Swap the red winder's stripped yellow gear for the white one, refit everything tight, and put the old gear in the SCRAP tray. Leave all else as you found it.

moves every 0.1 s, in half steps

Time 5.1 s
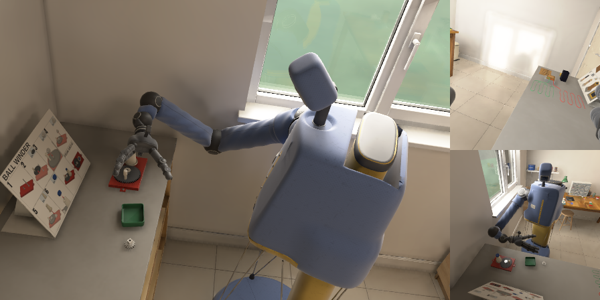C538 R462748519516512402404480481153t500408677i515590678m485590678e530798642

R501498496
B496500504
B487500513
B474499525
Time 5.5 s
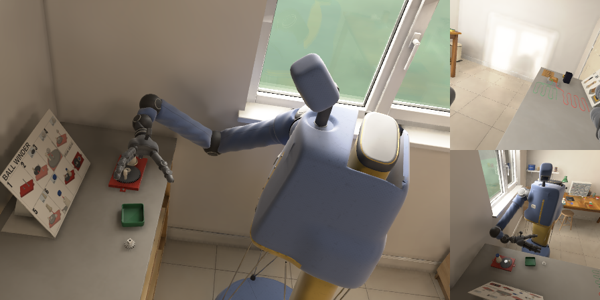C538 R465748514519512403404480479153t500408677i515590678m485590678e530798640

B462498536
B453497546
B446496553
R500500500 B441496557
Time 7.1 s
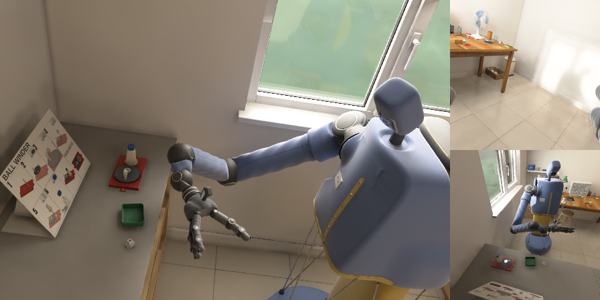C538 R532748450554512417419480445153t500408677i515590678m485590678e546798590

R502492499
R501486498e499486502
R501478498e501476502
R503468497e501468502
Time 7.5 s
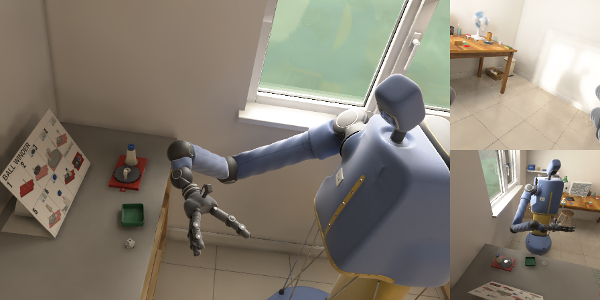C538 R532744450554512417419480445153t500408677i515590678m485590678e546795590

R505462497e501464502
R502456499e499458502
R502448499e496454501
R502450499e496456501
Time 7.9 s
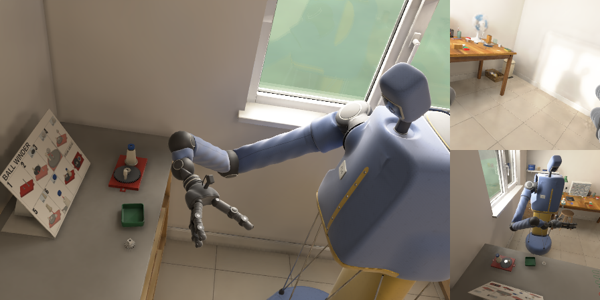C538 R532734450554512417419480445153t500408677i515590678m485590678e545786590

R502458499e499460502
R501458496e499460502
R501460496e499460502
R502460499e499460502
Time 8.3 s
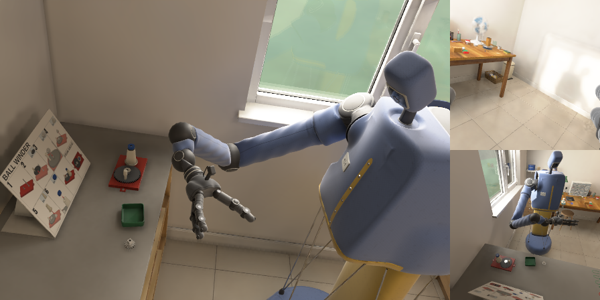C538 R532725450554512417419480445153t500408677i515590678m485590678e545777590

R502460499e501462502
R503458497e499460502
R503460497e499460502
R502460499e501460502
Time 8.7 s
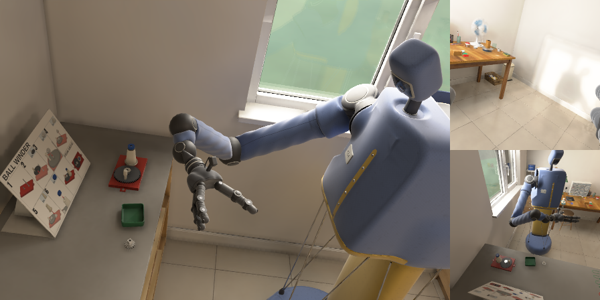C538 R532716450554512417419480445153t500408677i515590678m485590678e545768590

R502458499e501460502
R503458497e499458502
R503460497e501460502
R502458499e501458502
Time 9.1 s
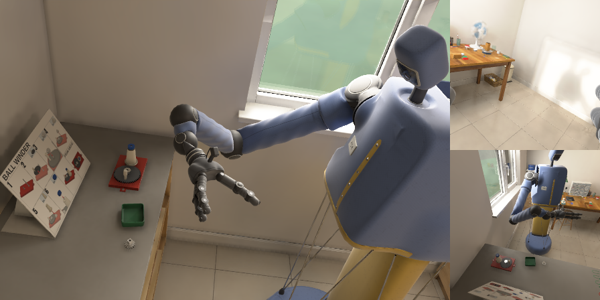C538 R532707450554512417419480445153t500408677i515590678m485590678e545759590

R502456499e499456504
R503458497e499458504
R503458497e499460502
R502460499e499460502
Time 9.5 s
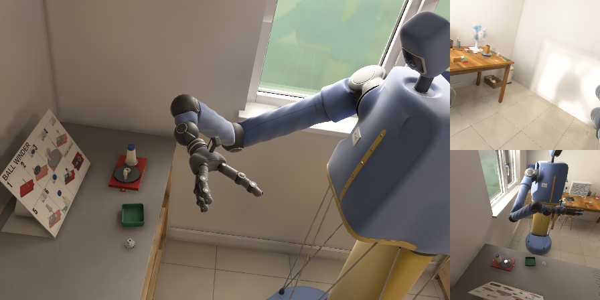C538 R532698450554512417419480445153t500408677i515590678m485590678e545750590

R502460499e499460502
R503458497e499460502
R503458497e499460502
R503460497e501460502
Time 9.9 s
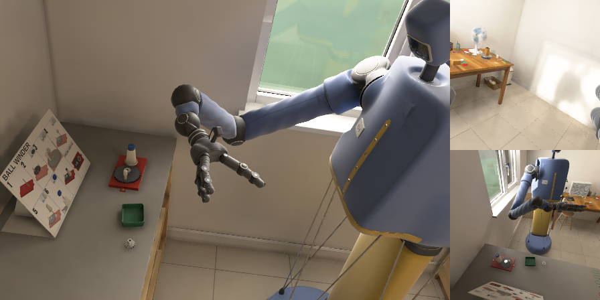C538 R532689450554512417419480445153t500408677i515590678m485590678e545741590

R502458499e499458502
R502458499e499458504
R503460497e499460504
R503460497e499460502
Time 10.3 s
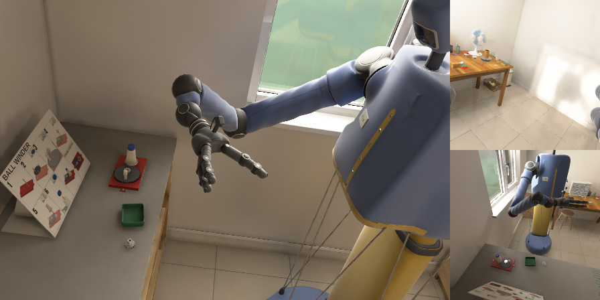C538 R532680450554512417419480445153t500408677i515590678m485590678e545733590

R503462497e501460502
R502466499e503462505
R502474499e505468506
R503482497e503478503
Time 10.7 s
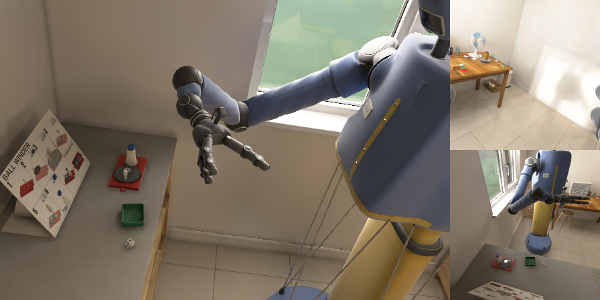C538 R532674450554512417419480445153t500408677i515590678m485590678e546725590

hold
hold
hold
hold
hold
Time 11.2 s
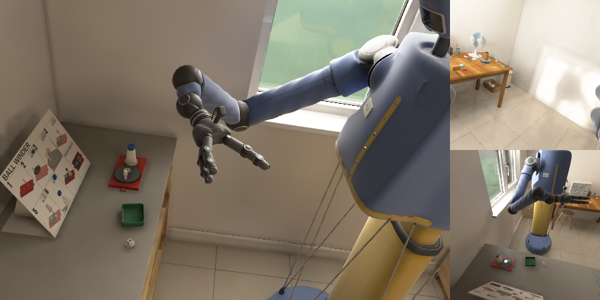C538 R532674450554512417419480445153t500408677i515590678m485590678e546724590

R504496499491512503500t500506500i500494500m500494500e521512542
R506498500483526509500t500512500i500488500m500488500e550536563
R507500504481532509500t500511500i500489500m500489500
R507502504479532506500t500509499i500490499m500490499
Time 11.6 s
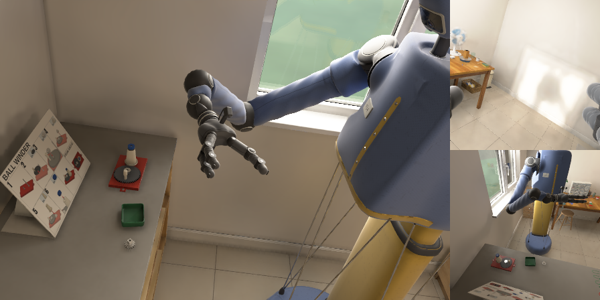C538 R532674451540506409413471460138t500419677i515579679m485579679e555731599

R504508507479532506500t500507499i500489499m500489499
R498512514480534504500t500506500i500489500m500489500
R495518524480536504500t500506500i500488500m500488500
R495522532482536503500t500507500i500487500m500487500
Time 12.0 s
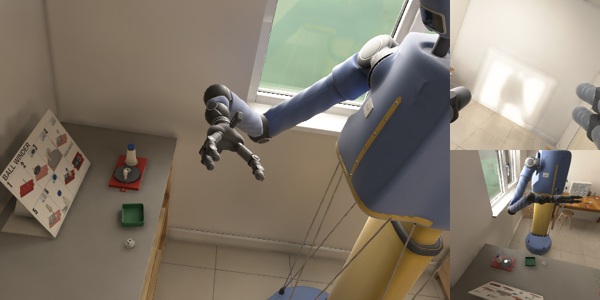C538 R531676454516493402408463487116t500427677i515566678m485566678e576747604

R493526538485534502500t500508500i500488500m500488500
R491528543485536502500t500508500i500488500m500488500
R488534548485536500500t500509500i500488500m500488500
R486538552485536500500t500509500i500488500m500488500
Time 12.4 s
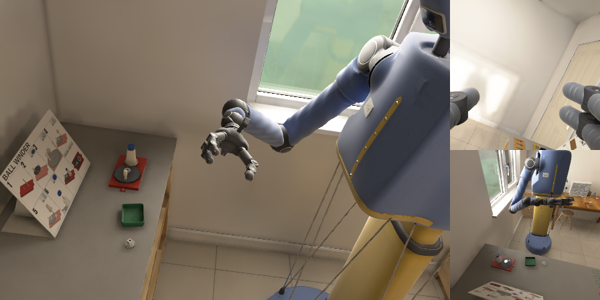C538 R528682464490483402409462516090t500438677i515550678m485550678e603759609

R482542559486538498500t500510500i500488500m500488500
R481544565488538497500t500510500i500488500m500488500
R479548571491538495500t500510500i500488500m500488500
R478552575489538495500t500512500i500495500m500495500
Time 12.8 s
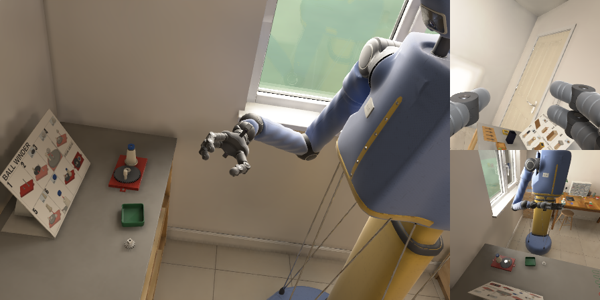C538 R522692480463476410417466544063t500450677i515536678m485536678e633767610

R475554578490536493500t500512500i500495500m500495500
R474554582492536491500t500512500
R474556582494536492500t500503499
R472556581495536490500t500513496i500488497m500488497
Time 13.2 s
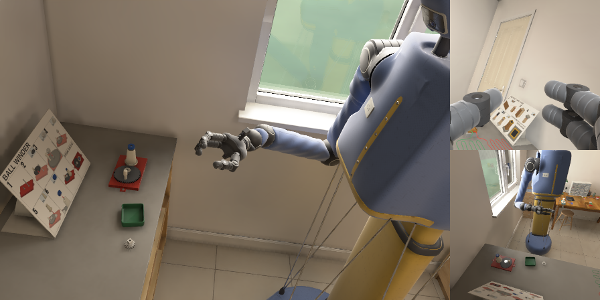C538 R516705499440474425429474566046t500463677i515531678m485531678e659769608

R471554583495534488500t500502500i500499500m500499500
R471554583495532488500t500511498i500493498m500493498
R472554581496532486500t500499502i500505501m500505501
R472554581496532484500
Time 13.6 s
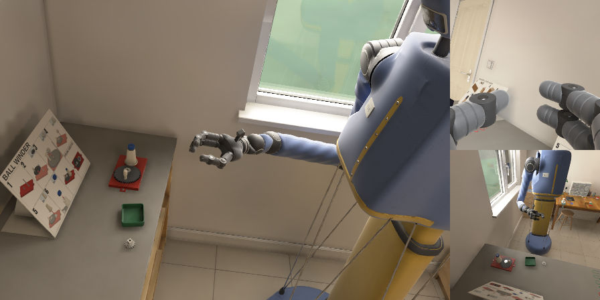C538 R508717518421478442445482582032t500471675i515525677m485525677e675769602

R471552583498530485500
R469552583498530485500
R469554583497530482500
R472552581497528480500
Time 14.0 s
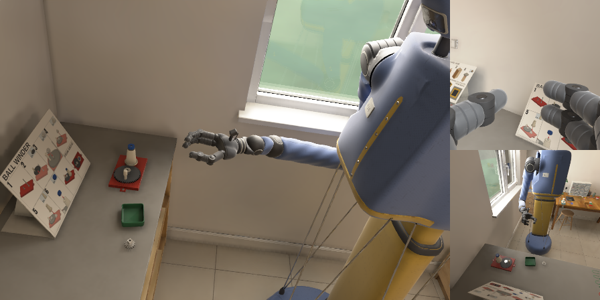C538 R501730538409488461462489592040t500468677i515530678m485530678e683769596

R471552583500528479500
R469550583499528477500
R468550580499528475500
R468550580500528473500
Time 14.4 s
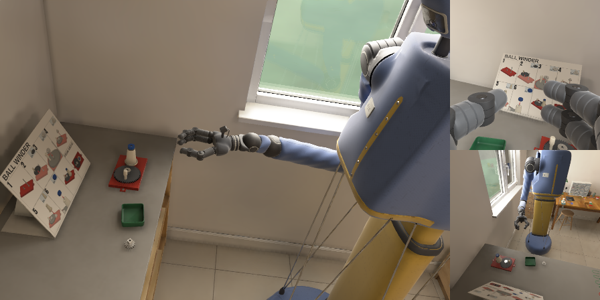C538 R494742557402504480480495598040t500468677i515530678m485530678e683770591

R470548579498526470500
R471544575498526470500
R471540569499524468500
R472536565498522466500
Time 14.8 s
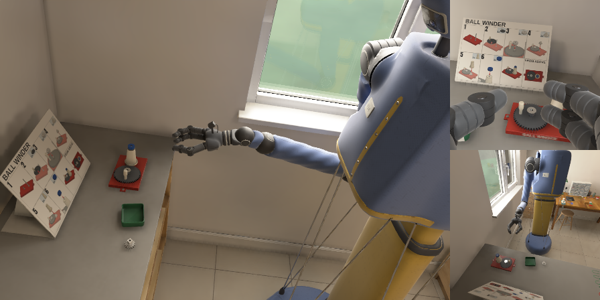C538 R487754575403526498497498600040t500468677i515530678m485530678e676772587

R477530558498522466500
R479528550498520466500
R481524544496518465500
R484520539495516467500
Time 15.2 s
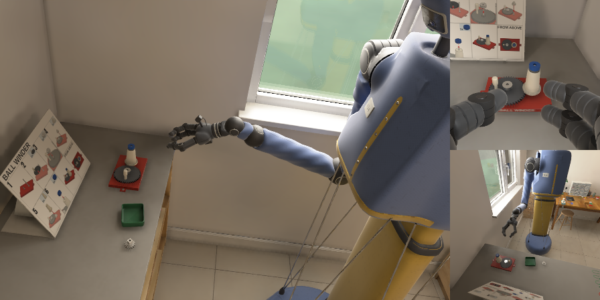C538 R482762588413549510511500599040t500468677i515530678m485530678e662774584

R491510522498512479500
hold
hold
hold
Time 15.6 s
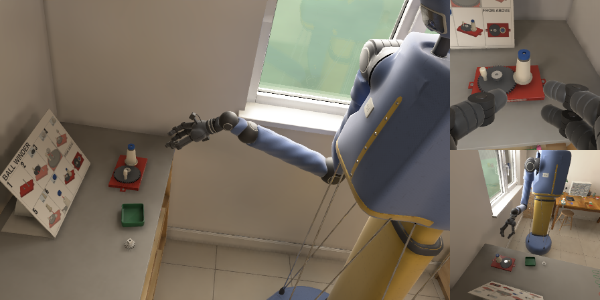C538 R481764591419557513516500599040t500468677i515530678m485530678e656775584

hold
hold
R501496496
hold
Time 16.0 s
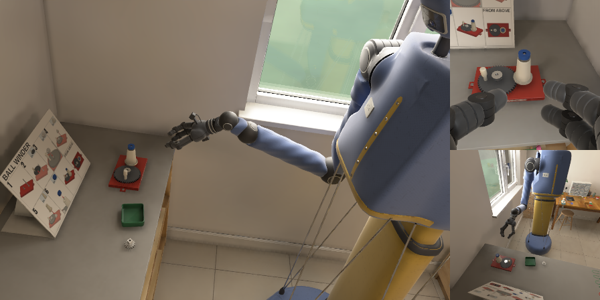C538 R481764591419557513516500599040t500468677i515530678m485530678e656775584

hold
R503496497
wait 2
R477500501485504487500
R455502505472510475500e383508396
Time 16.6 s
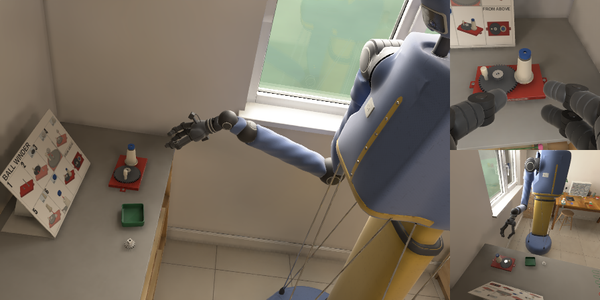C538 R479764591421560512517504598040t500468677i515530678m485530678e651775580

R448504505469514470500e353498369
R450506506472516469500e348484365
R451504504472520469500e355472407
R451502502472524469500
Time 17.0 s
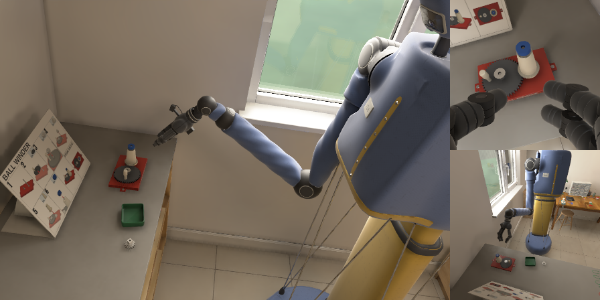C538 R467766592438578504532520592040t500468677i515530678m485530678e620772555

R452502507476530470500
R453504505478536470500
R457504506477540472500
R457504504478544475500
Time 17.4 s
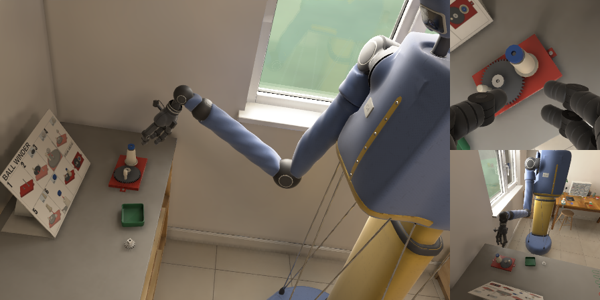C538 R457768594457590502560527575040t500468677i515530678m485530678e599766562

R458506500482548476500
R460506503482550476500
R462506503484552476500
R462506501486554477500
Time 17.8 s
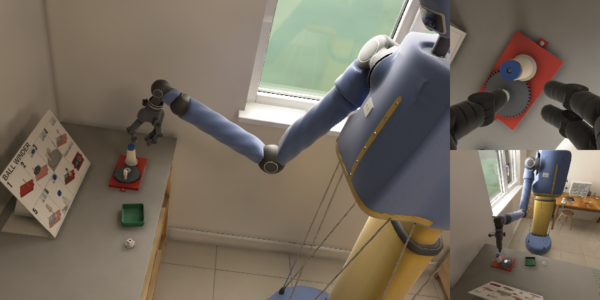C538 R448771595476597502588521542040t500468677i515530678m485530678e583758574

R464506502489554480500
R464506502491556481500
R463508504492556479500e424440538
R466514500494552479500e423436535
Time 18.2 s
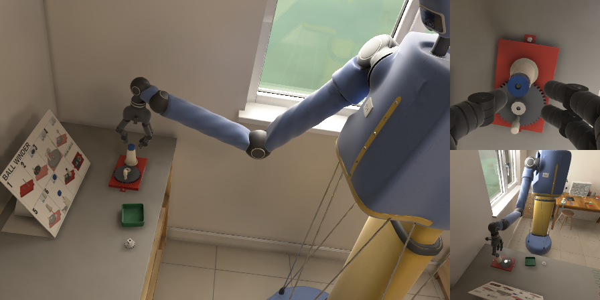C538 R440774596494600501600506499040t500468677i515530678m485530678e568747582

R479524502498534487500e449456518
R492532500499516496500e477482499
R501520498e492494493
R503502497500500500500e494498492
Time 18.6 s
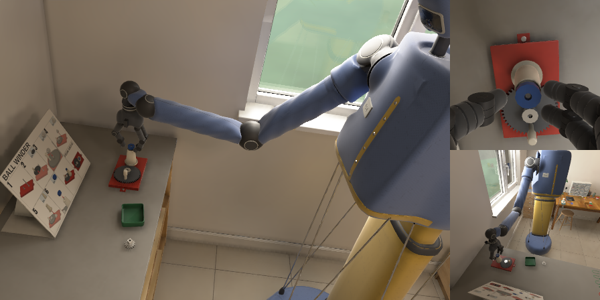C538 R437781597500600500598500482040t500468677i515530678m485530678e562742584

Re493496494
hold
R502498499
R503498503
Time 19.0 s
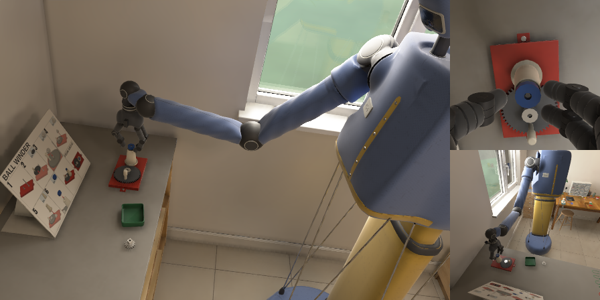C538 R437780597500600500598500482040t500468677i515530678m485530678e562742584

R505498506
hold
hold
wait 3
R504494499
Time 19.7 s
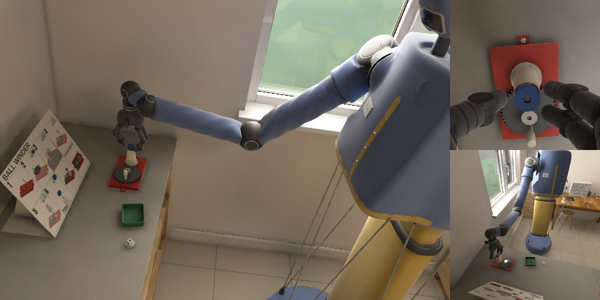C538 R437781598500600500598500482040t500468677i515530678m485530678e562742584

hold
hold
hold
R501496498t500505500i500496500m500496500
hold
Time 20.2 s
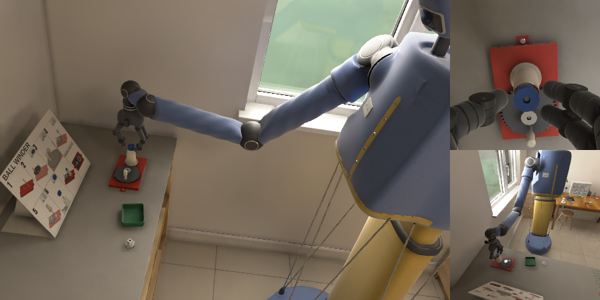C538 R437780598500600500598500482036t500470677i515528678m485528678e562742585

Rt500505500i500496500m500496500
Rt500505500i500496500m500496500
Rt500505500i500496500m500496500
Rt500505500i500496500m500496500
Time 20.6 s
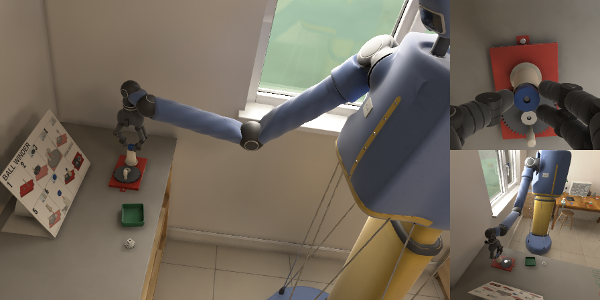C538 R437780598500600500598500482025t500476677i515523678m485523678e562742585

Rt500502500i500496500m500496500
R502496499t500499500i500496501m500496501
Ri500496500m500496500
Rt500501500i500499500m500501500
Rt500515495i500491497m500491497
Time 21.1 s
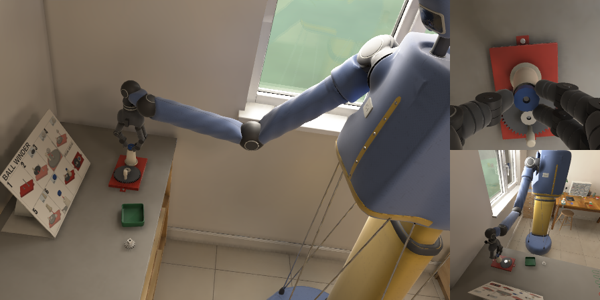C538 R437780598500600500598500482022t500476677i515520678m485520678e562742585

Rt500527488i500481492m500482492
Rt500535482i500474488m500474488
Ri500474488m500476489
R502494499502474501500i500474488
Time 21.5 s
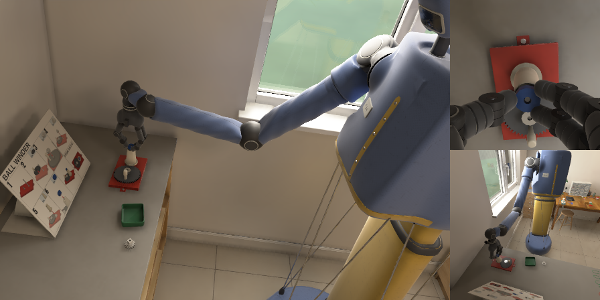C538 R437781598500600500599500484016t500480676i515519677m485517677e562742585

R503494497501430502500
R505494497499400502500
R505494497500392500500
R503494497500390500500
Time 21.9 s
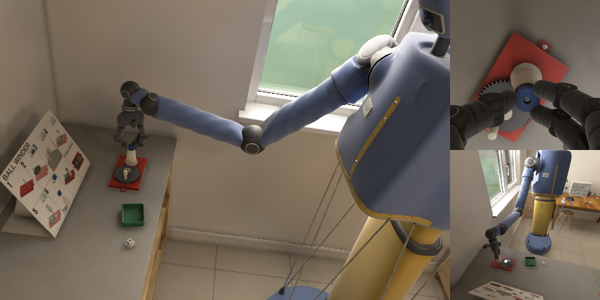C538 R437781597501600500583499555016t500480676i515519677m485517677e564744581

R505494497499390502500
R505494497499392502500
R505494497499392502500
R504494499500392500500
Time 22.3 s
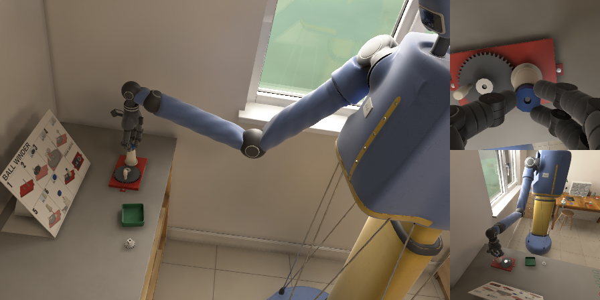C538 R438780597500600500514500599016t500480676i515519677m485517677e565745576

R504494499500392500500e482488476
R504494499500392500500
R504494499498394499500
R504496499498394499500
